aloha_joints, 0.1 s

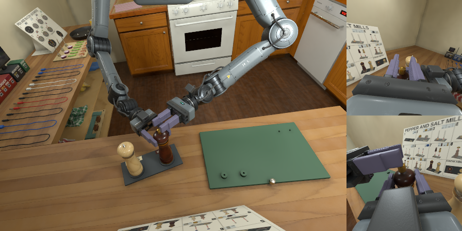R joints 24 15 -57 71 -10 16 24, 532 110 156, 48 87 -9, 87 -49 0, 55. L joints 20 44 -73 98 38 3 -138, 527 112 217, 86 -51 3, -51 -86 0, 30. Torso joints 700. Base. Camera 898 328 686, -64 -28 -71, -29 95 -11
[0.349, 0.764, -1.270, 1.710, 0.661, 0.053, -2.410, 0.31, 0.411, 0.258, -0.987, 1.240, -0.170, 0.283, 0.425, 0.58, 0.700, 0.000, 0.000, 0.000]

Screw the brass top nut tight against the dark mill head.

[0.426, 0.852, -1.257, 1.875, 0.458, -0.236, -2.361, 0.31, 0.412, 0.258, -0.987, 1.239, -0.171, 0.282, 0.425, 0.48, 0.700, 0.000, 0.000, 0.000]
